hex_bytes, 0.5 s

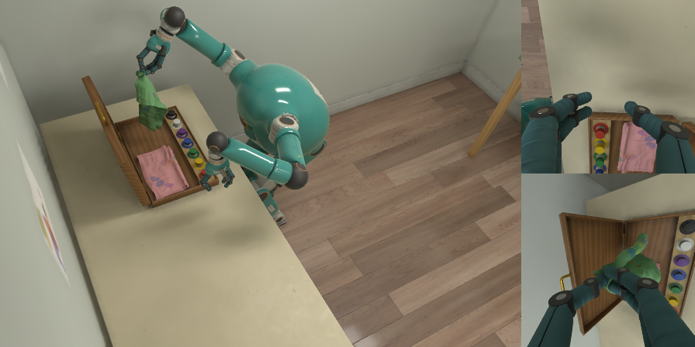R -347 1176 1418, -50 82 -26, 72 57 39, 0, tips 0 -9 145, 12 3 147, -12 6 146. L -53 1396 1056, 1 100 0, -89 1 -46, 45, tips 0 32 145, 12 -31 146, -12 -31 147. Base. Camera 1554, 6 78 62, 100 -8 0

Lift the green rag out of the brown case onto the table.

800800800800800800FFF800800800800800800800800800800800800800800800A2E80080080080080080080080080080188D800
